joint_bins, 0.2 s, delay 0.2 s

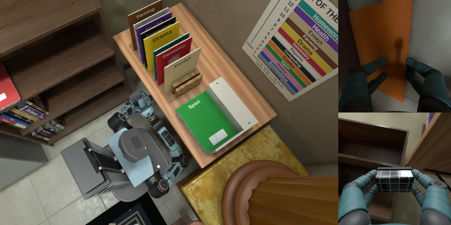R joints 48 -6 -69 110 55 2 72, 250 267 605, -9 82 57, 98 -3 21, 67, tips 19 -42 132, 19 41 132, -19 41 132, -19 -42 132. L joints 30 27 -28 60 31 -53 9, 618 323 28, 47 0 -88, -88 2 -47, 39, tips 19 30 131, 19 -25 130, -19 -24 130, -19 31 131. Torso joints 13. Base. Camera 121 -196 1724, 20 24 -95, 82 -56 3

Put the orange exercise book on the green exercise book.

128 128 128 128 128 128 128 119 128 128 128 128 128 129 128 128 128 128 128 128 118 131 132 140 119 138 135 56 128 127 128 128 129 128 128 128 128 128 127 128 128 128 128 128
